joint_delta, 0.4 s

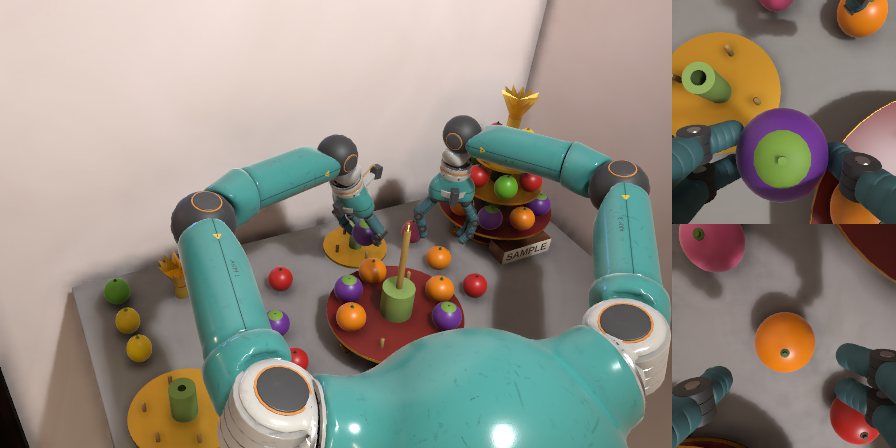R joints 113 62 -85 76 -80 84 -34, 611 -237 90, 0 0 -100, -29 -96 0, 62, tips 0 -40 146, 12 39 147, -12 39 146. L joints 120 37 -83 73 -80 63 -91, 614 -65 118, 18 -35 -92, -89 -46 0, 45, tips 0 32 145, 12 -32 146, -12 -30 147. Torso joints 386. Base. Camera -392 331 967, 75 -25 -61, -27 -96 6

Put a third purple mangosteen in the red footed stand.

R500500499499498500498501t500501500i500500500m500500500 L520477535574526528441485t500491498i500509498m500508499
